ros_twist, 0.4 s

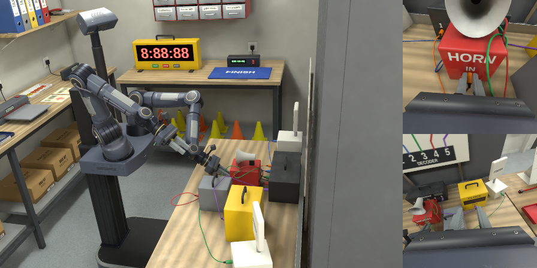R 502 -366 1151, 80 -14 -58, -17 -98 0, 32. L 624 -86 855, 83 1 -56, 0 -100 -1, 13. Base. Camera 1005 -1769 1957, -26 86 -45, 97 25 -8

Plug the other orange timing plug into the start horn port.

right_twist: {linear: {x: 0.004, y: -0.001, z: -0.002}, angular: {x: 0.00, y: 0.00, z: 0.00}}
right_gripper: {position: 0.032}
left_twist: {linear: {x: -0.021, y: 0.000, z: 0.004}, angular: {x: 0.00, y: 0.00, z: 0.00}}
left_gripper: {position: 0.000}
cmd_vel: {linear: {x: 0.002, y: 0.000}, angular: {z: -0.001}}
